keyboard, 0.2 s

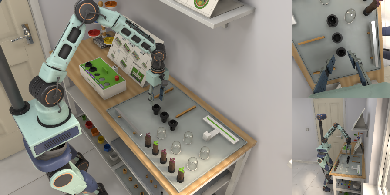R 51 946 1039, -1 100 0, -80 0 -59, 52. Base. Camera 1058, 0 67 74, 100 0 0

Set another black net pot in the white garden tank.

> f19 s1
